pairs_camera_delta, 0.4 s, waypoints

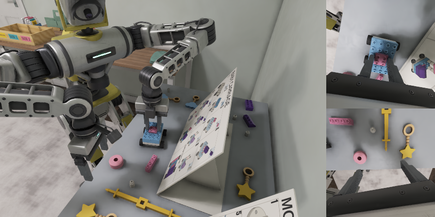R -192 151 564, 0 80 61, -16 60 -79, 98. L -38 69 740, 0 80 61, 99 10 -12, 34. Base. Camera 574, 0 -80 -61

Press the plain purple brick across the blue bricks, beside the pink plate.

R: position x=+0 y=+0 z=+0 rotation rx=+0.0 ry=+0.1 rz=-0.1 | L: position x=+9 y=-17 z=+0 rotation rx=+0.1 ry=+2.3 rz=+1.8 | base forward=+0 left=+0 turn_left=+0.0
